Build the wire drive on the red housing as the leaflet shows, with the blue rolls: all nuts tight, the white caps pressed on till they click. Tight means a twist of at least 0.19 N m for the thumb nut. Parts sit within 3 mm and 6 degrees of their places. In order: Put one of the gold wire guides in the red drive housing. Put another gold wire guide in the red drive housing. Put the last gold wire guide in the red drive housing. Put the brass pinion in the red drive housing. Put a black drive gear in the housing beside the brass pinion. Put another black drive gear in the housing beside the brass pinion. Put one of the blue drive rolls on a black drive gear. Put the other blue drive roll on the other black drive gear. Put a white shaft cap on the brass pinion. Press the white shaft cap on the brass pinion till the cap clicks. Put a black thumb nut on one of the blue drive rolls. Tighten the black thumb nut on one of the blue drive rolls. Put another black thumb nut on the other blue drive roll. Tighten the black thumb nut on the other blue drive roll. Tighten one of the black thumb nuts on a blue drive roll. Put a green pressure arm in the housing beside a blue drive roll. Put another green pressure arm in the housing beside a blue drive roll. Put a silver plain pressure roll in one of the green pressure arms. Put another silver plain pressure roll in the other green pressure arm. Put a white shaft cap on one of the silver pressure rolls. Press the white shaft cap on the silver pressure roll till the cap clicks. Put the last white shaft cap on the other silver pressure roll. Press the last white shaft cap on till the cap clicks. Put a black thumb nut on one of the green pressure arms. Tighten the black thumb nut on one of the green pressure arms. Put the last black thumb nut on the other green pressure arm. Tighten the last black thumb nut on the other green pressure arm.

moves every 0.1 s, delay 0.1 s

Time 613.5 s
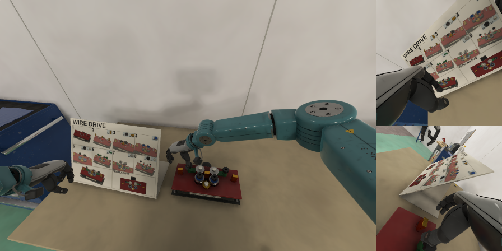C537 R492621342500600499408500539063t524506625i524584625m506584625e577546311 L401608308500600500511500401009t515471625i515436625m506456574e368545221

R508501513t489506500
R512501509t487501500
R514501503t488496499
R513502497t491492500
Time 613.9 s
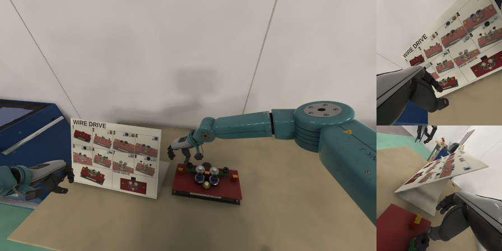C537 R494621347499600500408499539049t519520624i524584625m506584625e577546310 L401608308500600500511500401009t515471625i515436625m506456574e368545221

R510502492t495488500
R506501489t499487500
R502501486t502488500
R496501486t506490500
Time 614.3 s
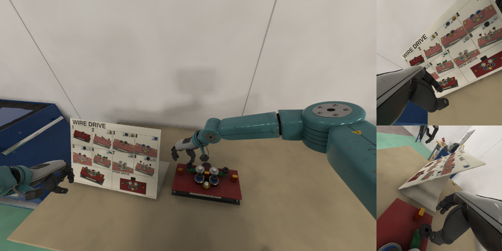C537 R498622345499600500408499539056t507513623i524584625m506584625e581546309 L401608308500600500511500401009t515471625i515436625m506456574e368545221

R492500488t508495501
R488500493t510499501e492496502
R486500497t510503501
R486499502t508506501
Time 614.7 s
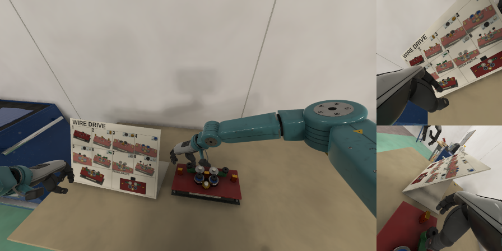C537 R496622341500600500408500539069t511500624i524584625m506584625e580545310 L400608308500600500511500401009t515471625i515436625m506456574e368545221

R488499507t504509501
R493499512t500511500
R498499514t496512500
R504500514t494510500
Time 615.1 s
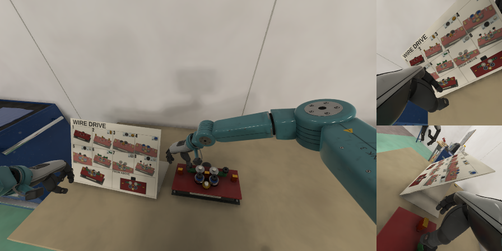C537 R492622342500600499408500539065t524504624i524584625m506584625e576545311 L401608308500600500511500401009t515471625i515436625m506456574e368545221

R508500513t489509500
R512501510t486504500
R514501504t488497500
R513502497t490493500
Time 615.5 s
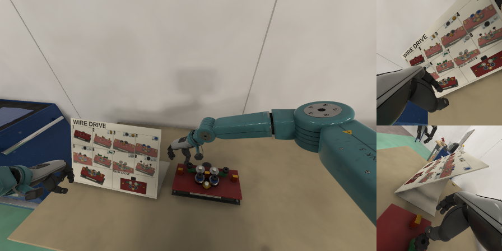C537 R494621347499600500408499539049t520520624i524584625m506584625e577546310 L401608308500600500511500401009t515471625i515436625m506456574e368545221

R510501492t494489500
R506501488t497487501
R502501487t501487501e504493499
R500501490t505489501
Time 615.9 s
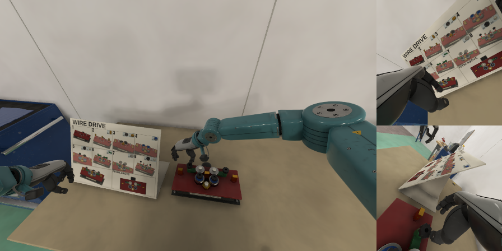C537 R498622345499600500408499539054t507515623i524584625m506584625e581546309 L401608308500600500511500401009t515471625i515436625m506456574e368545221

Rt509493501
Rt510497501
Rt508500500
Rt507503500
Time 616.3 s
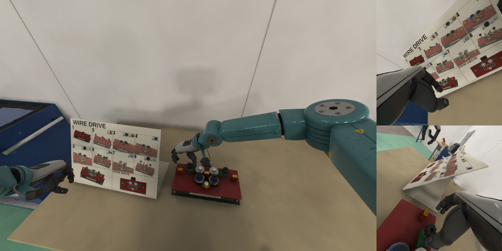C537 R498622342500600500408500538066t512503624i524584625m506584625e581545309 L400608308500600500511500401009t515471625i515436625m506456574e368545221

Rt505505500
Rt503506500
R498499499t502507500
R495499495t501508500
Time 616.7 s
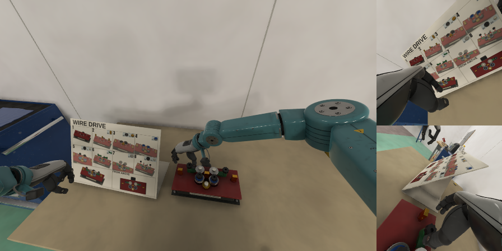C537 R498622342500600500408500539066t517503624i524584625m506584625e581545309 L400608308500600500511500401009t515471625i515436625m506456574e368545221

R491499493t501509500
R487499495t501510500
R486499500t500510500
R488500506t498511500
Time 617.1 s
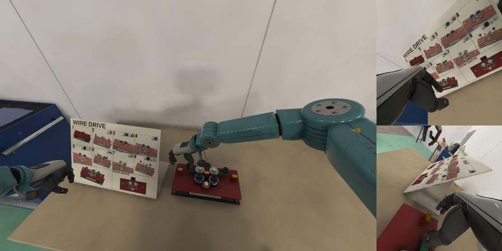C537 R494622340500600500408500539064t519505624i524584625m506584625e580545310 L400608308500600500511500401009t515471625i515436625m506456574e368545221

R492500510
R496500512t495506500
R501500514t493504500
R506500513t492501500
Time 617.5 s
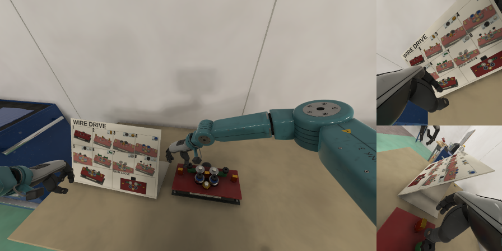C537 R491622344499600500408499539053t519516624i524584625m506584625e576546311 L401608308500600500511500401009t515471625i515436625m506456574e368545221

R509501509t495497500
R512500505t497495500
R512500500t498493500
R511501495t500491501
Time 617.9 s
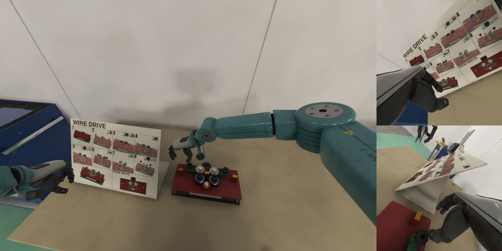C537 R495622347499600500408499539052t512517624i524584625m506584625e578547310 L401608308500600500511500401009t515471625i515436625m506456574e368545221

R508501491t501492501e507493499
R504501488t503491501
R500500487t506493500
Rt508495500
